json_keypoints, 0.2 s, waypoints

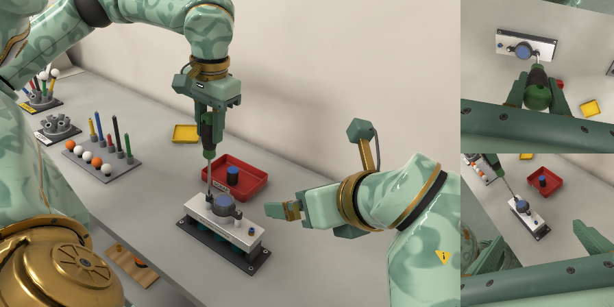R 431 -260 268, 25 71 -66, 94 -33 0, 110. L 429 -24 278, 1 0 -100, -13 99 0, 32. Base. Camera 80 -455 614, 57 60 -57, 75 -66 5
{"right": {"points": [401.6, -344.9, 347.7, 370.3, -238.2, 268.6, 492.6, -281.5, 268.3]}, "left": {"points": [428.1, -24.0, 398.0, 426.2, 1.4, 277.9, 432.7, -49.8, 278.1]}, "base": [0.0, 0.0, 0.000]}

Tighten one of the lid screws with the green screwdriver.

{"right": {"points": [401.0, -345.2, 347.2, 369.8, -238.2, 268.4, 492.5, -281.3, 268.7]}, "left": {"points": [429.1, -24.3, 403.0, 425.1, -3.8, 283.0, 432.7, -44.7, 283.0]}, "base": [0.2, -0.6, 0.000]}
